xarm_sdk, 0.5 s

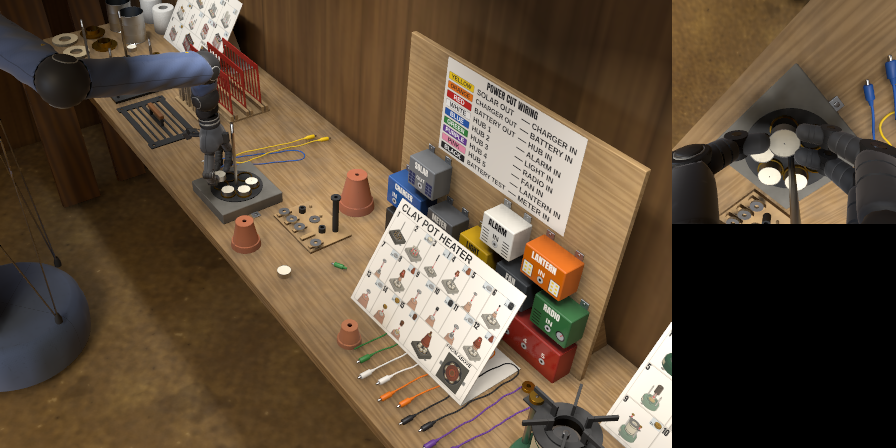R 596 -699 77, 5 -5 -100, 73 68 0, 28, tips 0 -27 158, 15 23 160, -15 24 160. Base. Camera -227 -2440 1439, 45 63 -63, 82 -57 1
arm.set_servo_cartesian([595.8, -698.7, 76.9, -180.0, 4.0, 133.0])
arm.set_gripper_position(158)
arm.move_thumb(0.0, -27.5, 158.5)
arm.move_index(15.2, 23.0, 160.4)
arm.move_middle(-15.2, 23.8, 160.0)
base.move(0.0, 0.0, 0.0)

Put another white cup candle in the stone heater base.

arm.set_servo_cartesian([595.4, -699.1, 60.1, -179.9, 4.0, 133.1])
arm.set_gripper_position(76)
arm.move_thumb(0.0, -21.4, 156.3)
arm.move_index(15.2, 17.4, 158.1)
arm.move_middle(-15.2, 17.7, 157.7)
base.move(0.1, 0.0, 0.0)
